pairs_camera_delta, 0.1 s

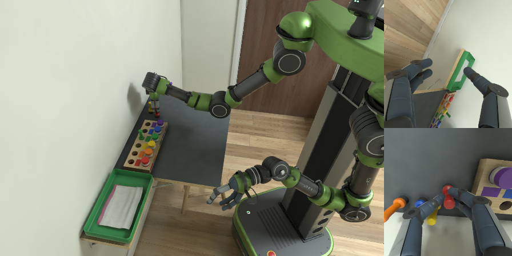R -192 -104 1541, 0 72 69, 0 69 -72, 5, tips 0 -13 145, 12 9 146, -12 11 146. L 91 265 1004, -67 67 32, -67 -35 -66, 60, tips 0 39 145, 12 -38 146, -12 -38 147. Base. Camera 1045, 0 -72 -69

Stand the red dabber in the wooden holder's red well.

R: position x=+0 y=+0 z=+0 grip=-5 thumb thumb_x=+0 thumb_y=+6 thumb_z=-2 index index_x=+0 index_y=-5 index_z=-2 middle middle_x=+0 middle_y=-6 middle_z=-2 | L: grip=+1 thumb thumb_x=+0 thumb_y=+0 thumb_z=+0 index index_x=+0 index_y=+0 index_z=+0 middle middle_x=+0 middle_y=+0 middle_z=+0 | base forward=+0 left=+0 turn_left=+0.0
